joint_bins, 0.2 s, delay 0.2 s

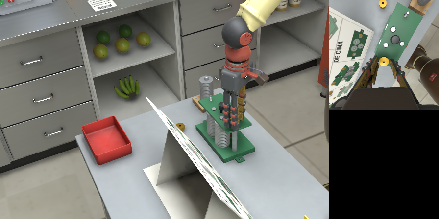R joints 5 13 31 89 0 46 61, 599 -50 147, 1 0 -100, -92 -40 -1, 38. Torso joints 260. Base. Camera 1193 795 968, -32 -73 -60, -88 46 -9

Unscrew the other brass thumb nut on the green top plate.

128 129 128 128 128 129 209 73 128 128 128 128
